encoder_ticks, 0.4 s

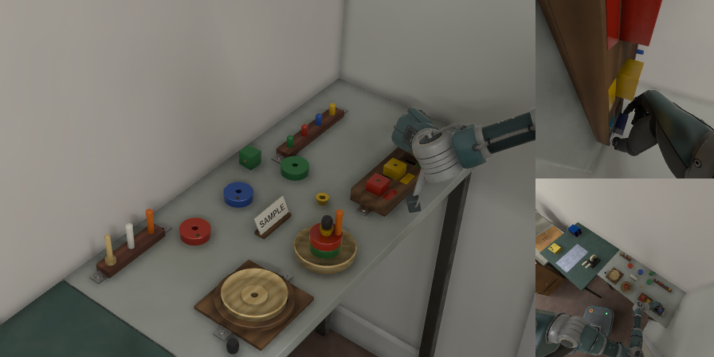R joints -39 58 7 96 -18 -70 44, 251 -663 43, -41 -77 -48, 88 -47 1, 30, tips 15 16 125, 15 78 125, 7 43 72, -10 41 63, -22 40 56. Torso joints 771. Base. Camera 310 770 1077, 14 -76 -63, -98 -19 2
1601,2712,2127,3138,1847,1252,2553,30,15,16,125,15,78,125,7,43,72,-10,41,63,-22,40,56,771,0,0,2048

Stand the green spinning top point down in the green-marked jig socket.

1557,2746,2171,3184,1891,1224,2538,31,15,16,125,15,78,125,7,44,74,-10,41,66,-21,40,59,771,0,0,2048
